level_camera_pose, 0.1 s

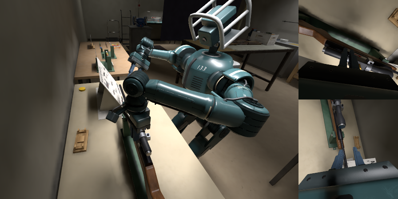R -67 333 708, -31 69 -66, -77 -59 -25, 30. L -25 397 361, -1 100 0, -52 0 85, 7. Base. Camera 629, 4 55 83, 100 -7 0
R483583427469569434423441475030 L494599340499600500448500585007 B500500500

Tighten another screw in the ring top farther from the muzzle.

L494599341500600500489500599000
